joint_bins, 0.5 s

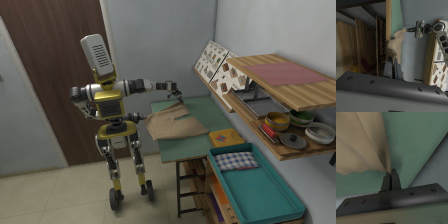R joints 44 68 -66 61 53 -59 87, 412 -654 839, 7 -47 -88, 99 14 0, 3. L joints 32 1 -101 72 -94 -12 26, 262 -248 805, 19 -95 -24, -22 -28 93, 3. Torso joints 481. Base. Camera -1302 -157 1826, 83 -17 -53, -23 -97 -5

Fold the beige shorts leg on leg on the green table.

136 149 137 151 141 108 117 12 121 132 142 141 161 140 23 11 129 128 128 128
